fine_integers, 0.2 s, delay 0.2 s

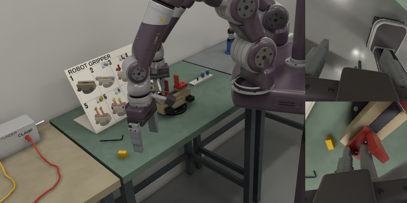R 485 -6 120, 0 0 -100, -86 -51 0, 17. L 323 434 207, 0 0 -100, 0 -100 0, 94. Base. Camera -99 1131 764, 42 -77 -47, -90 -42 -12
48491,-621,11994,-27257,15613,-85,1742,32271,43355,20672,31397,-1,-35,9400,0,0,0

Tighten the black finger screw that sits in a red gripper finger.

48528,-602,12006,-31363,1511,-65,1742,32242,43350,20681,31408,-1,-17,9400,4,-7,0
